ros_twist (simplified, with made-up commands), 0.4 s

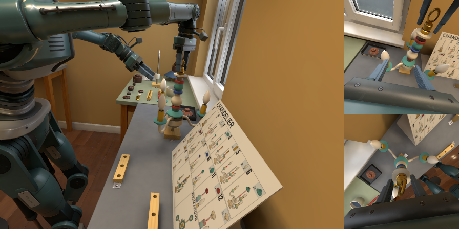R 569 24 336, -1 -1 -100, -73 -69 1, 46. L 459 108 276, 81 -20 -56, -24 -97 -1, 69. Base. Camera 307 -727 483, 29 86 -42, 96 -26 12

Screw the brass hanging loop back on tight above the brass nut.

right_twist: {linear: {x: 0.000, y: 0.000, z: -0.002}, angular: {x: 0.01, y: 0.00, z: 0.03}}
right_gripper: {position: 0.006}
left_twist: {linear: {x: 0.000, y: 0.000, z: 0.000}, angular: {x: 0.00, y: 0.00, z: 0.00}}
left_gripper: {position: 0.069}
cmd_vel: {linear: {x: 0.000, y: 0.000}, angular: {z: 0.000}}
